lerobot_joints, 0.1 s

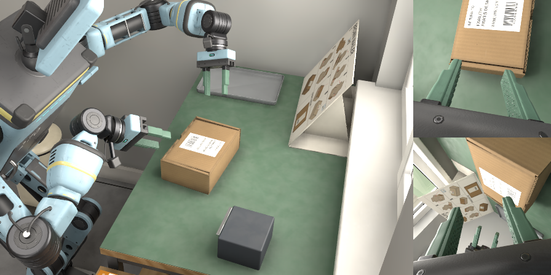R joints 107 28 -66 133 -141 75 -9, 486 25 169, 63 60 -49, -63 4 -77, 50. L joints 130 70 -81 101 118 -72 -70, 543 302 171, 23 -59 -77, -94 8 -34, 51. Torso joints 284. Base. Camera 980 -960 1046, -27 74 -62, 93 36 2
{"right_j1.pos": 106.6, "right_j2.pos": 28.5, "right_j3.pos": -65.6, "right_j4.pos": 132.9, "right_j5.pos": -140.8, "right_j6.pos": 74.9, "right_j7.pos": -8.9, "right_grip.pos": 45, "left_j1.pos": 129.9, "left_j2.pos": 70.0, "left_j3.pos": -80.6, "left_j4.pos": 100.9, "left_j5.pos": 118.0, "left_j6.pos": -72.0, "left_j7.pos": -70.5, "left_grip.pos": 46, "t1.pos": 284.2, "forward.pos": 0.0, "left.pos": 0.0, "turn_left.pos": 0.0}

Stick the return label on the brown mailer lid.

{"done": true}
